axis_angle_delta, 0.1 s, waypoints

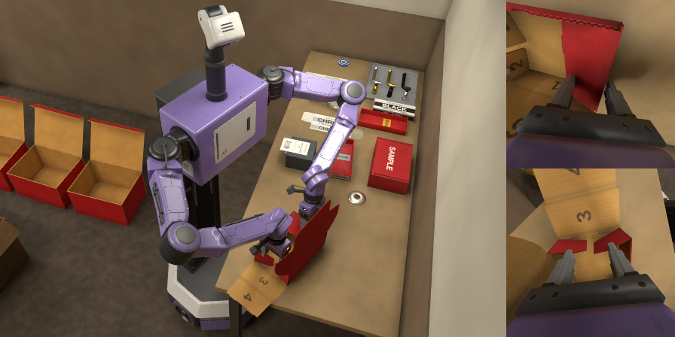R 403 -112 81, 0 0 -100, -100 0 0, 62. L 418 76 72, 20 -23 -95, 4 97 -22, 56. Base. Camera 871 -800 1440, -43 52 -74, 75 66 2

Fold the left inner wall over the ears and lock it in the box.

right position: 0.1 -0.1 -1.2; gripper: 6.2
left position: 0.6 1.3 -3.8; rotation: 0.51 -0.84 0.20 24.7; gripper: 5.6
base: 0.0 0.0 0.0
